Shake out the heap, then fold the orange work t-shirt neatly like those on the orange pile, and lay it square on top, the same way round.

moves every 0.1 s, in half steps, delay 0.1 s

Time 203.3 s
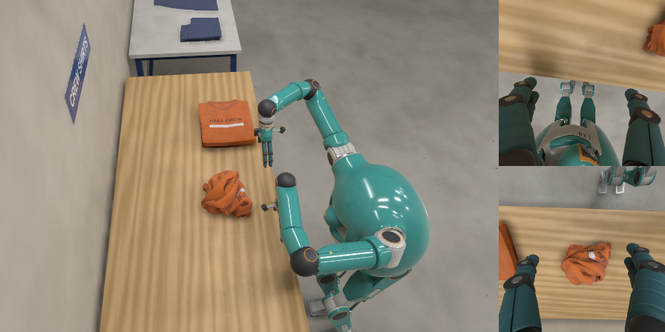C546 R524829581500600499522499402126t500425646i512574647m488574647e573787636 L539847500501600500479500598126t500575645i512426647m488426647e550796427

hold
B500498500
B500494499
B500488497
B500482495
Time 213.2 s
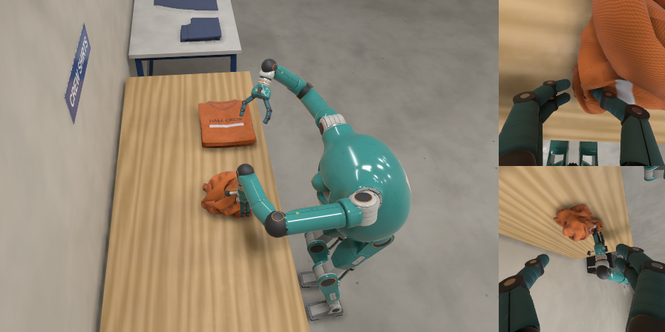C546 R514821629472571435592500461100t500441646i512558647m488558647e578831692 L504885547500600500487500599030t500524646i512476646m488476646e533819478

Lt500495500i500504500m500504500
Lt500495500i500506500m500506500
Lt500494500i500506500m500506500
Lt500494500i500505500m500505500
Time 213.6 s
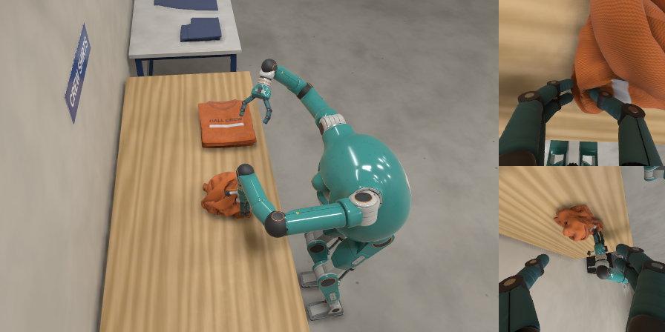C546 R514821629472571435592500461100t500441646i512558647m488558647e578831692 L504885547500600500487500599020t500518646i512481647m488481647e533819478

Lt500494500i500506500m500506500
Lt500494500i500506500m500506500
Lt500494500i500506500m500506500
Lt500494499i500506499m500506499
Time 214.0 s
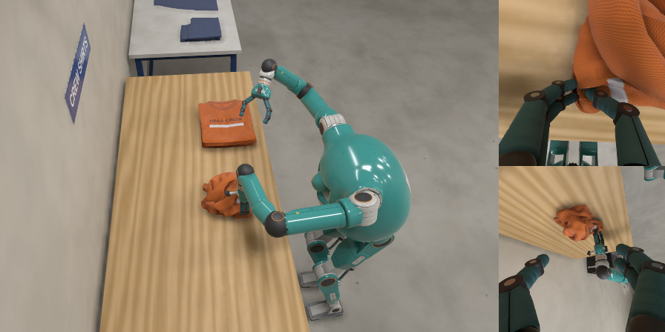C546 R514821629472571435592500461100t500441646i512558647m488558647e578831692 L504885547500600500487500599009t500513646i512486647m488487647e533819478

Lt500493499i500507499m500506499
Lt500493499i500507499m500506499
Lm500505500
Lt500499499i500507499m500505500
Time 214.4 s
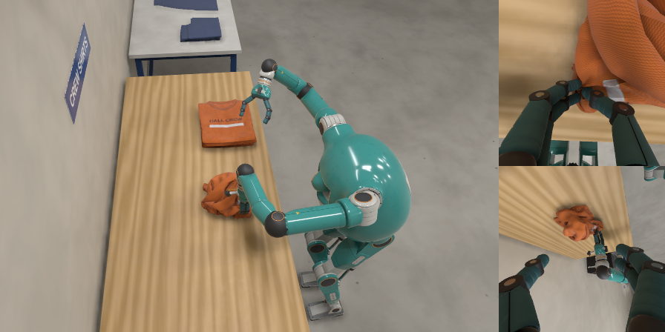C546 R514821629472571435592500461100t500441646i512558647m488558647e578831692 L504885547500600500487500599000t500508646i512491647m488492647e533819478

Lt500499499i500508499m500506499
Lm500507499
Lt500486494i500509495m500509495
Lt500475487i500517490m500517491
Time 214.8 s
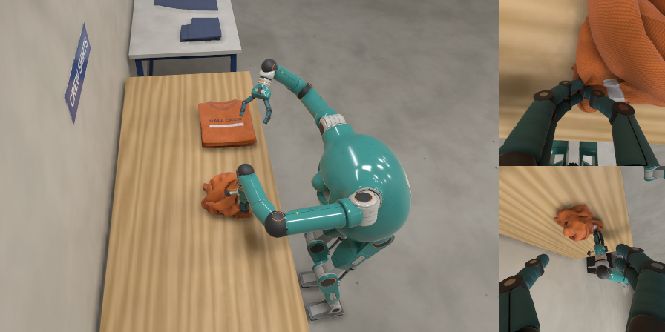C546 R514821629472571435592500461100t500441646i512558647m488558647e578831692 L504885547500600500486500599000t500510647i512494648m488495648e533819478

Lt500467480i500523485m500523486
Li500524486
Lt500470481
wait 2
L500486500
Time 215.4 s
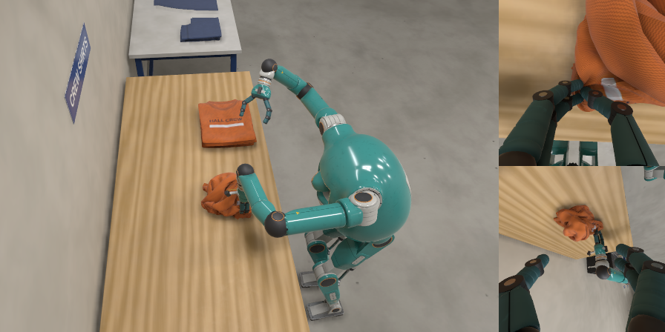C546 R514821629472571435592500461100t500441646i512558647m488558647e578831692 L504885547500600500486500599000t500506646i512494647m488496647e533819478

L500470500
L500464500
L500464500
L500462500
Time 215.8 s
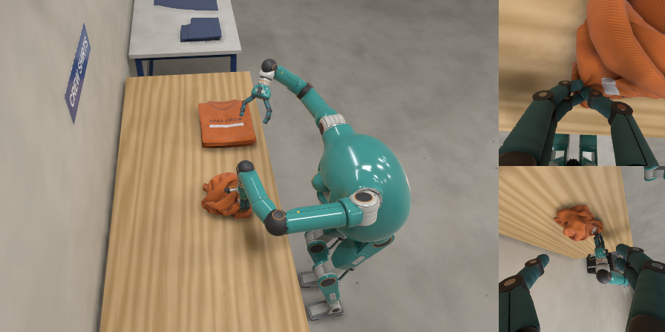C546 R514821629472571435592500461100t500441646i512558647m488558647e578831692 L504879547500600500486500599000t500506646i512494647m488496647e533817478

L500466500
L500480500
hold
hold
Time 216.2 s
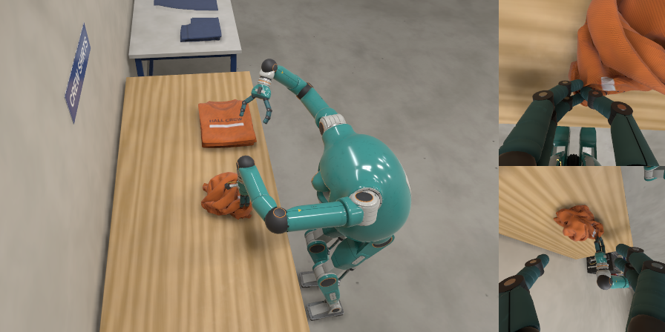C546 R514821629472571435592500461100t500441646i512558647m488558647e578831692 L504873547499600500486500599000t500506646i512494647m488497647e533813478

hold
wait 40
L501480498500498503500
L501458498501498506500
L502442497503498510500
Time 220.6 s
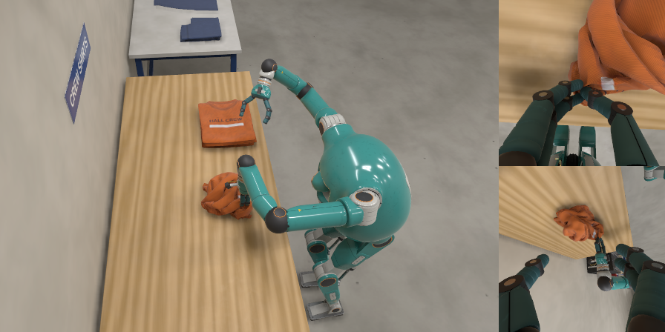C546 R514821629472571435592500461100t500441646i512558647m488558647e578831692 L504871547498600500486500599000t500506646i512494647m488497647e533813478

L501436496503498510500
L501428496501496511500
L501422496503496512500
L504418495503496512500
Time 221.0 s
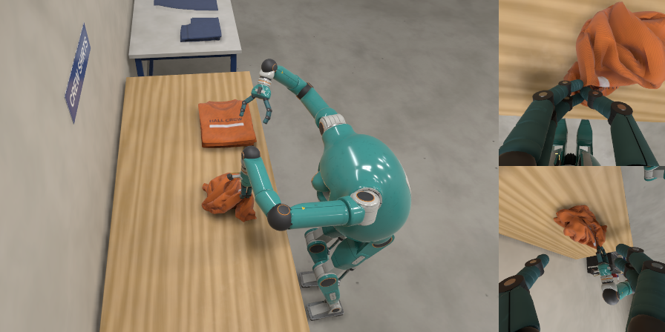C546 R514821629472571435592500461100t500441646i512558647m488558647e578831692 L504854546489599502483496599000t500506646i512494647m488497647e535803475

L502414494503496512500e515446491
L502414494502496514500
L502414494502496514500
L504416495503496512500
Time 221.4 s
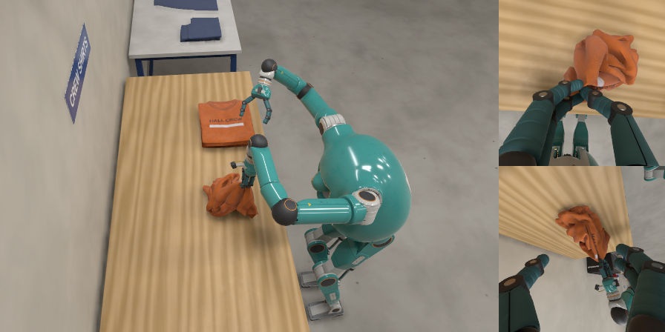C546 R514821629472571435592500461100t500441646i512558647m488558647e578831692 L504838545480598503481493598000t500506646i512494647m488497647e537794473

L501420496503496512500
L501426496501496511500
L501432496501498511500
L501442496501498511500
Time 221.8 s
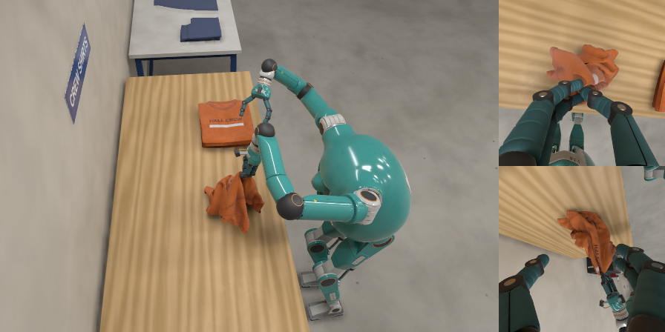C546 R514821629472571435592500461100t500441646i512558647m488558647e578831692 L504821544471596504479490597000t500506646i512494647m488497647e541786472

L502450497501498508500
R498498499 L501452498501500511500
R498498499497498500500 L501452496499504514500
R500496497496496502500 L501444493497506520500
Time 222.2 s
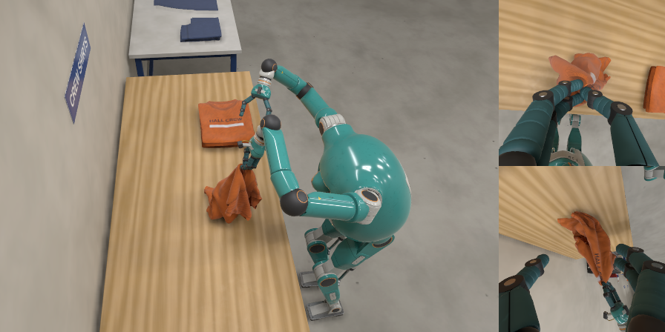C546 R514821629473570435592500461100t500441646i512558647m488558647e578831692 L504810543463593505480487597000t500506646i512494647m488497647e543780472

R500496497494496501500 L501436493497506523500
R498494496494496501500 L501428493497506526500
R499494494493496502500 L501424493496508528500
R499494494493494502500 L500418490498508529500
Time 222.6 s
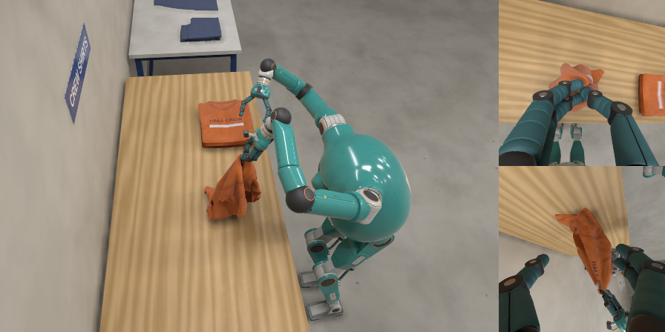C546 R513820628474567431593499464100t500441646i512558647m488558647e577832692 L504796542448585505487486598000t500506646i512494647m488497647e547774471

R498494496493494502500 L500414490496510530500
R498492496493494502500 L500410490495510532500
R498492496493494502500 L500408490497508533500e533468488
R499494494493494502500 L500406490497508533500
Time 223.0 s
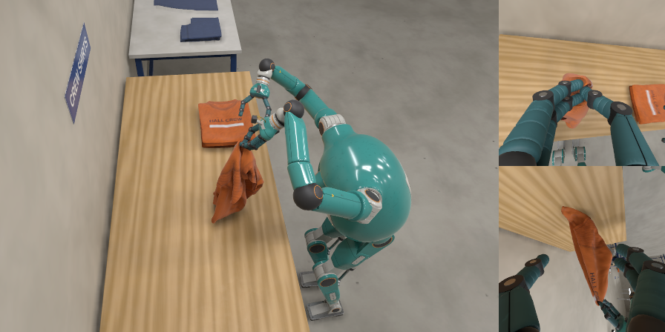C546 R513818627476563426595499469100t500441646i512558647m488558647e576833692 L503774540428569508498487599000t500506646i512494647m488497647e554766468

R499494494493494502500 L502404488497510533500
R498492493493496502500 L500406490495510535500
R497492495492496501500 L500408487495510535500
R498494496490494503500 L499410489497510533500
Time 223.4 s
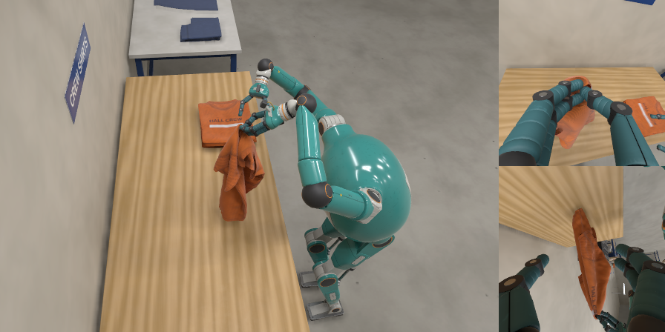C546 R513816626478558422596499473100t500441646i512558647m488558647e575835691 L502754537414550512508490599000t500505646i512494647m488497647e560762466

R498494496492494504500 L499412489498508532500
R498494496493494502500 L499418489496508530500
R498494496494496501500 L499422492496508528500
R499494494494496501500 L499428492497508526500
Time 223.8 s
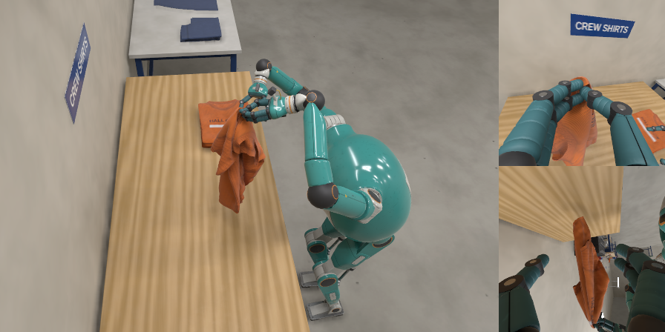C546 R512815625481554418597499477100t500441646i512558647m488558647e573836690 L502735535406531517516495599000t500505646i512494647m488497647e563759464

R498496496496496502500 L499434492499506524500
R500496497496496502500 L499442492498506522500
R500496497496498502500 L499454494498506519500
R498498499497498500500 L500472497
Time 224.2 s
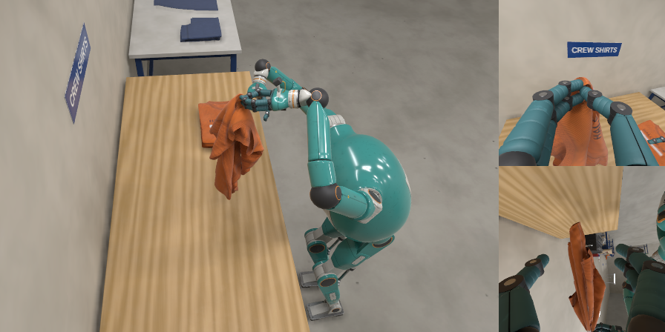C546 R512814624482551416598500479100t500441646i512558647m488558647e573837690 L501722534404516521522500598000t500505646i512494647m488497647e565759463

hold
hold
hold
hold
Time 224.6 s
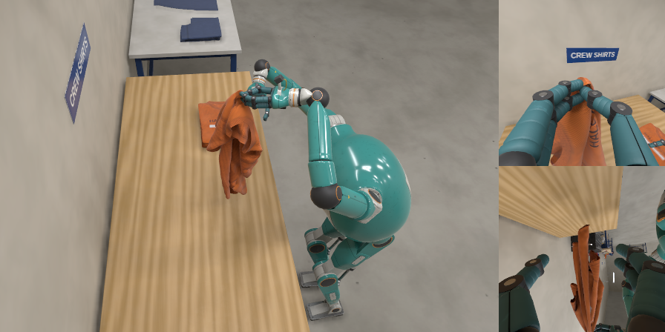C546 R512814624483550415598500480100t500441646i512558647m488558647e572837690 L501721534403515522522500598000t500505646i512494647m488497647e565759463

hold
hold
hold
hold
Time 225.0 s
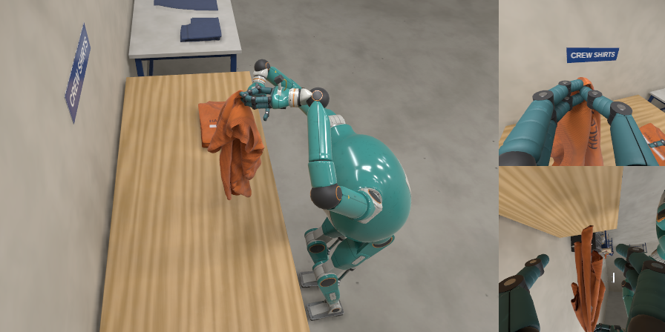C546 R512814624483550415598500480100t500441646i512558647m488558647e572837690 L501721534403515522522500598000t500505646i512494647m488497647e565759463

hold
hold
hold
hold
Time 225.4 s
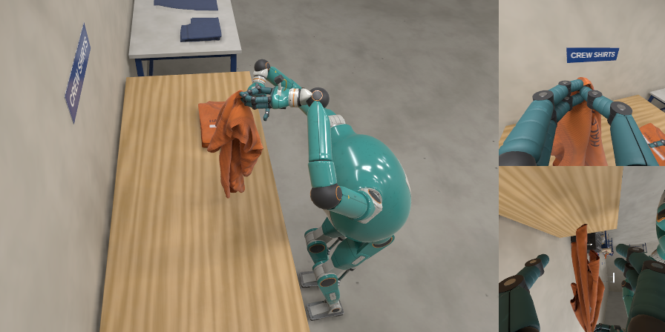C546 R512814624483550415598500480100t500441646i512558647m488558647e572837690 L501721534403515522522500598000t500505646i512494647m488497647e565759463

hold
hold
hold
hold
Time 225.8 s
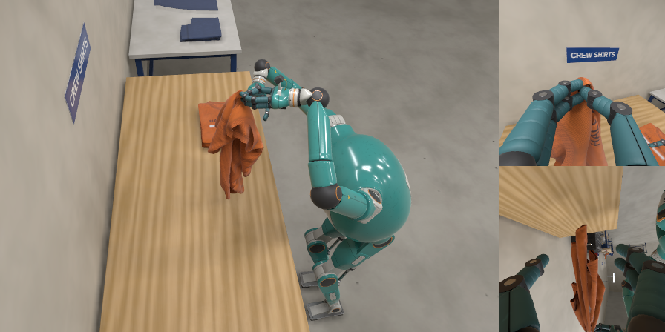C546 R512814624483550415598500480100t500441646i512558647m488558647e572837690 L501721534403515522522500598000t500505646i512494647m488497647e565759463

hold
hold
hold
hold
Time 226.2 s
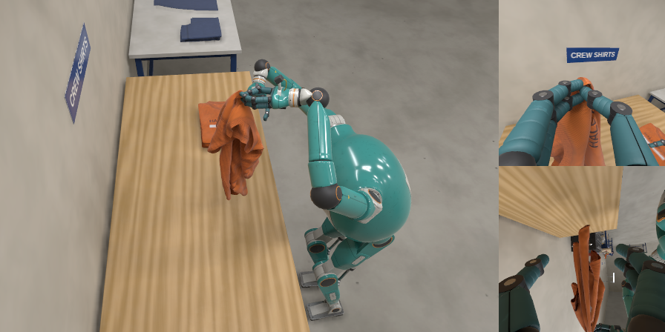C546 R512814624483550415598500480100t500441646i512558647m488558647e572837690 L501721534403515522522500598000t500505646i512494647m488497647e565759463

hold
hold
hold
hold
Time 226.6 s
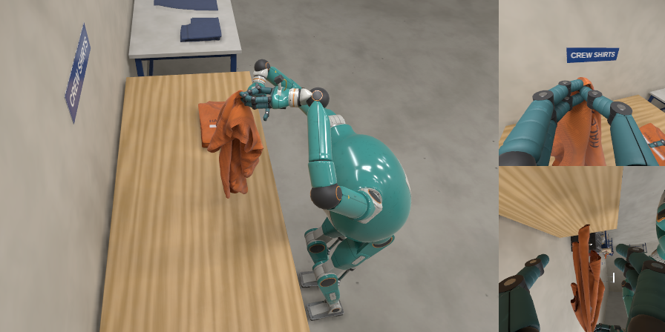C546 R512814624483550415598500480100t500441646i512558647m488558647e572837690 L501721534403515522522500598000t500505646i512494647m488497647e565759463

hold
hold
hold
hold
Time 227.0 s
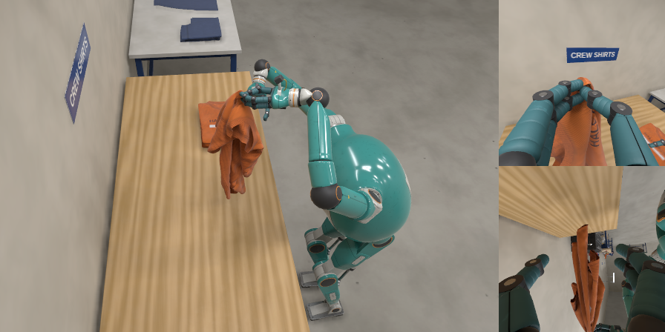C546 R512814624483550415598500480100t500441646i512558647m488558647e572837690 L501721534403515522522500598000t500505646i512494647m488497647e565759463

hold
hold
hold
hold
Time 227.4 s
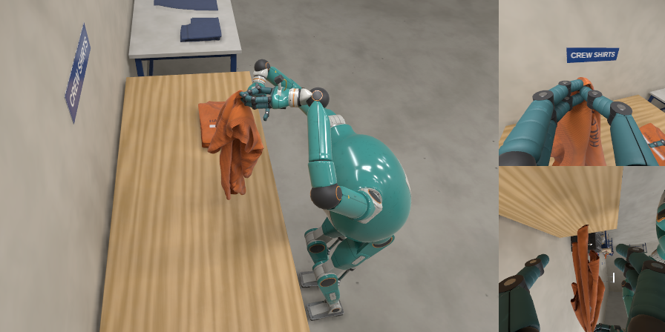C546 R512814624483550415598500480100t500441646i512558647m488558647e572837690 L501721534403515522522500598000t500505646i512494647m488497647e565759463

hold
hold
hold
hold
R502496488497502500500t500505500i500496500m500496500 L499500494502496501500
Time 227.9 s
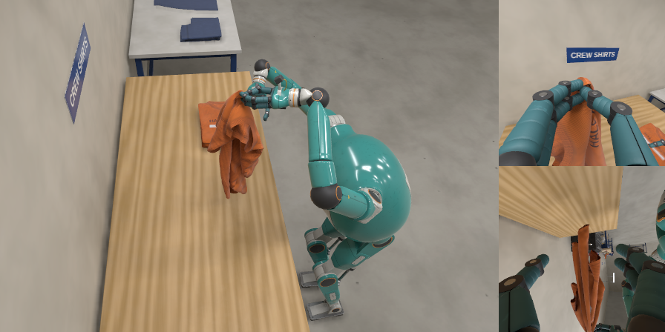C546 R512814624483550415598500480100t500441646i512558647m488558647e572837690 L501721534403515522522500598000t500505646i512494647m488497647e565759463

R503490474496502502500t500513500i500488500m500488500 L497500490502492501500
R505486465496504502500i500488500m500488500 L496500486499490502500
R504486462493504502500i500489500m500489500 L494498485499488502500
R505484458493504502500t500504500i500495500m500495500 L494498482500486500500
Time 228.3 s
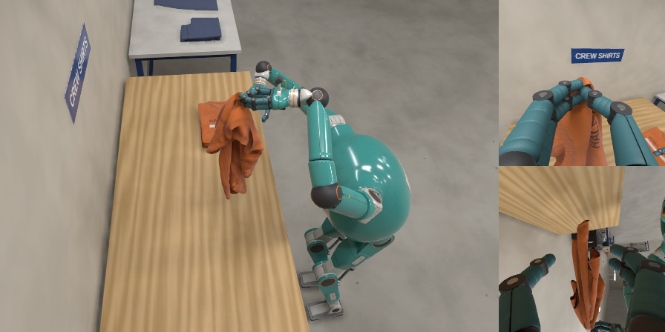C546 R513811618480548414597500478078t500452646i512548646m488548646e572836690 L500721531402514516516500599000t500505646i512494647m488497647e565758463

R505482455493504502500t500503500i500497500m500497500 L495500481500484500500
R504482450492504504500t500501500i500493500m500493500 L493500479500482500500
R504482447490504503500t500498500i500499500m500499500 L493500479502482501500
R504480447490506503500t500501500i500497500m500497500 L493500477502482501500
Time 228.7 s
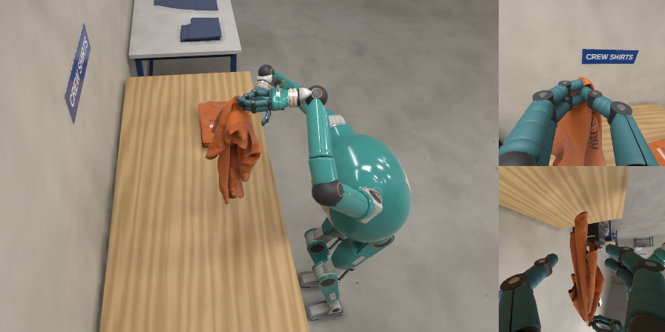C546 R513808608477542412597501475070t500455646i512541646m488541646e571835689 L499721527401514504504500600000t500505646i512494647m488497647e566757464

R505478445490506503500i500502500m500502500 L493500477500482500500
R506478444490506503500 L493500477500482500500
R506478444490506503500 L493500477500480500500
R506478441489504504500 L491500475500480500500
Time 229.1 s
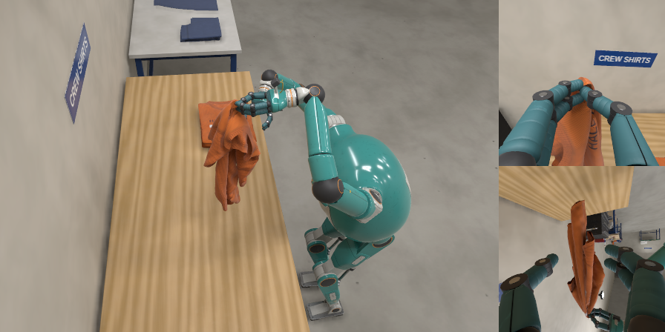C546 R514802594472535411595500470070t500456646i512542647m488542647e568830689 L497721521402514489488500599000t500505646i512494647m488497647e566755467

R505478443491504505500 L491500475500480500500
R505478443492506504500 L491500475500482500500
R506478444490506503500 L492500478500482500500
R505478445490504503500 L492498478502482501500
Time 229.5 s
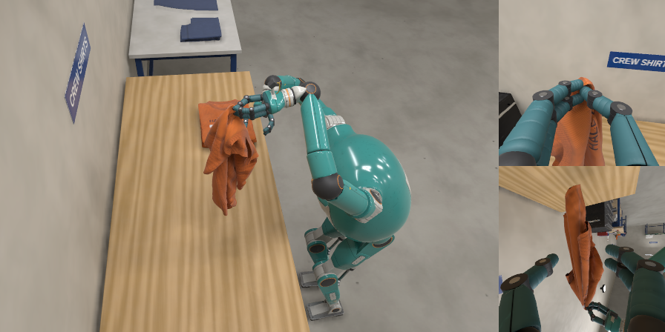C546 R515798583468530410594501467070t500456646i512543646m488543646e567823689 L495721516404514477476500597000t500505646i512494647m488497646e566754469

R504480447490504503500 L492498478500482503500
R504480450492504504500e503428492 L495500478499484502500
R506482454492504504500e506428489 L493500479500484500500
R504484460492506504500e500444487 L494500482500486500500
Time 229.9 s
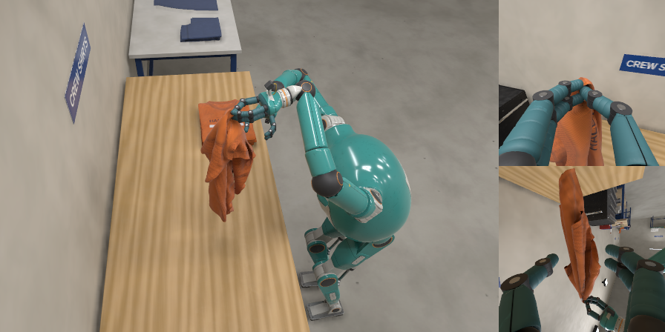C546 R516794572465523409593500464070t500456646i512543646m488543646e567808688 L494721511407513465464500593000t500505646i512494647m488497646e566754471

R503486467493504502500 L496500486500488500500e503494510
R502488468494502501500 L494502488500488500500
R502488468496502502500 L496498489500490500500
R502494478497502500500 L495502491500494500500
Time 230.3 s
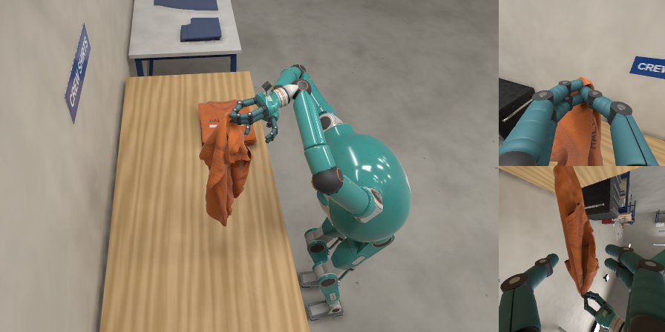C546 R517791564463519409593500462070t500456646i512543646m488543646e564801685 L492721508411513456456500590000t500505646i512494647m488497646e566752473

hold
R501500498
hold
hold
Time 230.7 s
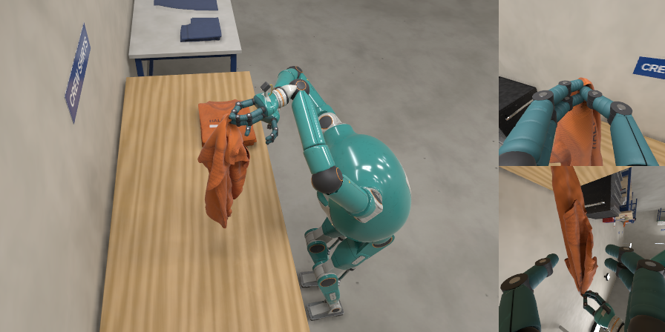C546 R517790562462518409592500461070t500456646i512543646m488543646e560802684 L492721507412513455454500589000t500505646i512494647m488497646e566752473

hold
hold
hold
hold
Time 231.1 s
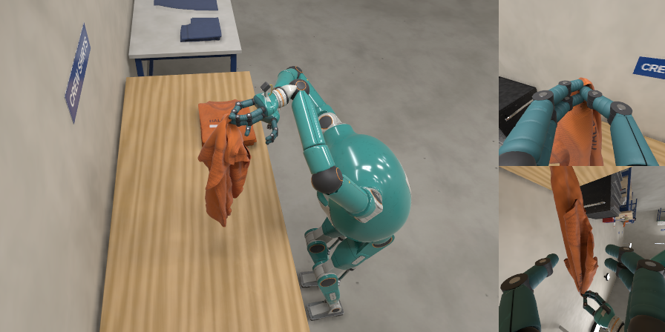C546 R517790562462518409592500461070t500456646i512543646m488543646e560802684 L492721507412513455454500589000t500505646i512494647m488497646e566752473

hold
hold
hold
hold
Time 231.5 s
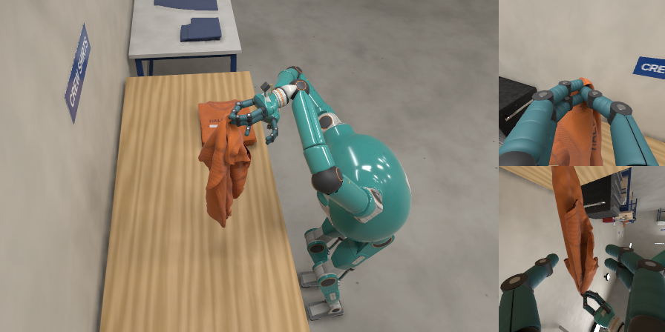C546 R517790562462518409592500461070t500456646i512543646m488543646e560802684 L492721507412513455454500589000t500505646i512494647m488497646e566752473

hold
hold
hold
hold
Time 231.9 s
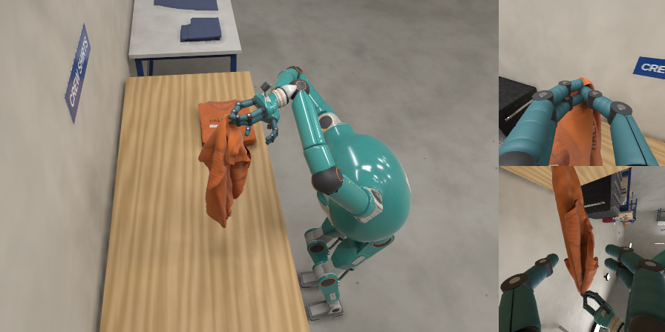C546 R517790562462518409592500461070t500456646i512543646m488543646e560802684 L492721507412513455454500589000t500505646i512494647m488497646e566752473

hold
hold
hold
hold
R498498483499502502500t500505500i500495500m500495500
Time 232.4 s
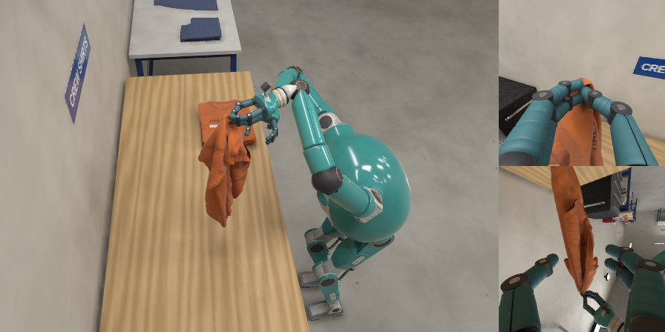C546 R517790562462518409592500461070t500456646i512543646m488543646e560802684 L492721507412513455454500589000t500505646i512494647m488497646e566752473

R495498461499506502500t500512500i500488500m500488500
R493498444497506500500i500488500m500488500
R492496435497508500500i500494500m500494500
R492496430499508502500t500508498i500494499m500494499e410516421
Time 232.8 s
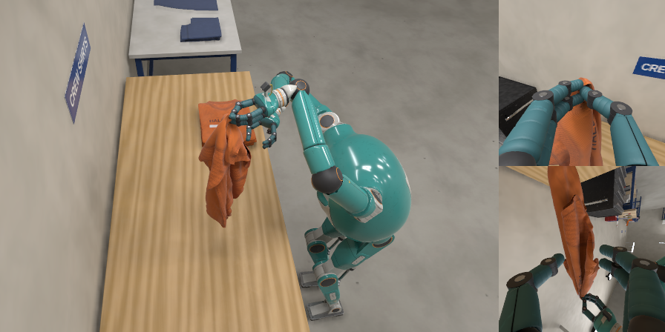C546 R516790553459516410591500458050t500466646i512533647m488533647e548806677 L492721507412513455454500589000t500505646i512494647m488497646e566752473

R494496427499508502500t500503500i500497500m500497500e417510414
R495496429497508500500t500508498i500494499m500494499e428508410
R495496432496508502500t500517495i500487497m500487497e440506414
R495498442499508502500t500503500i500498500m500498500e454500426
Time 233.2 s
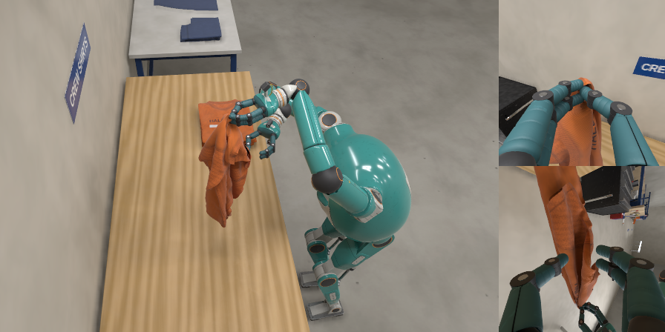C546 R514789538454515413588500453037t500473645i512528646m488528646e530809660 L492722507412514455454500589000t500505646i512494647m488497646e566752473

R496496453499506502500t500495502i500503501m500503501e469496440
R500498474t500490503i500506502m500506502e483500466 L502498501
R501500493
hold
